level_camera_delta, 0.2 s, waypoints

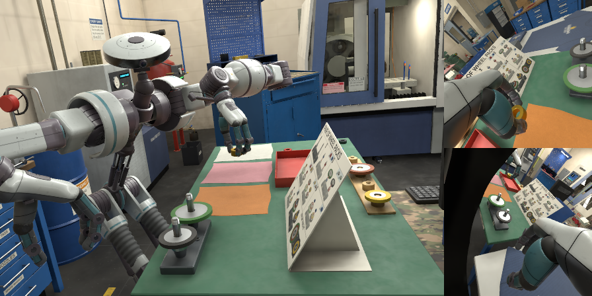R -328 319 581, -1 100 -1, 80 1 60, 58, tips 21 18 154, 30 97 155, 6 97 155. L 8 344 1167, 0 100 0, -58 0 81, 31, tips 22 -30 153, 30 -82 154, 6 -82 154. Base. Camera 546, -3 28 96, 99 11 0

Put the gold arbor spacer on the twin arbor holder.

R500500500500500500501t500500500i500500500m500500500 L471500466500503500485t500489497i500506498m500505498 B500500500
